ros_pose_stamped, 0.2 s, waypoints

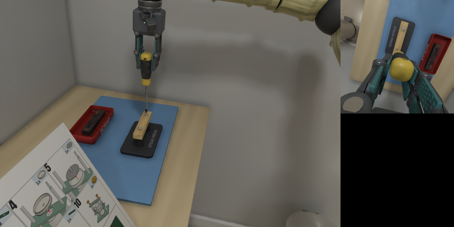R 752 -438 1065, 1 1 -100, 95 32 1, 31. Base. Camera 346 209 1360, 38 -76 -53, -88 -48 7
pose: {position: {x: 0.7524, y: -0.4383, z: 1.0650}, orientation: {x: 0.582, y: 0.813, z: 0.005, w: 0.000}}
gripper: {position: 0.0311}
base: {forward: 0.0000, left: 0.0000, turn_left: 0.000}

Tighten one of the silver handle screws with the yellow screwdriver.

pose: {position: {x: 0.7541, y: -0.4364, z: 1.0649}, orientation: {x: 0.395, y: 0.919, z: 0.004, w: 0.002}}
gripper: {position: 0.0216}
